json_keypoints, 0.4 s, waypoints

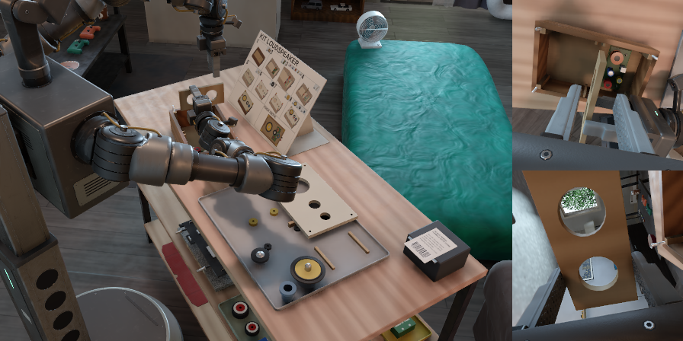R 515 5 1005, 44 90 0, 0 0 -100, 70. L 583 -19 1092, -1 0 -100, -44 -90 0, 36. Base. Camera -399 -1089 1892, 57 52 -64, 68 -74 1
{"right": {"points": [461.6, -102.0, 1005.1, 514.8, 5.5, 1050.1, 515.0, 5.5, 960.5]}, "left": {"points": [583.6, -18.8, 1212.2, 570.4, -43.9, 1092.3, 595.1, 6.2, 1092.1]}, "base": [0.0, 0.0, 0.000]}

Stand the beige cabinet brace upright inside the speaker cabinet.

{"right": {"points": [462.0, -101.2, 1004.3, 515.4, 6.2, 1044.4, 515.6, 6.2, 964.6]}, "left": {"points": [582.0, -19.2, 1195.4, 570.8, -40.8, 1075.3, 593.2, 3.8, 1075.6]}, "base": [0.1, 0.0, 0.000]}
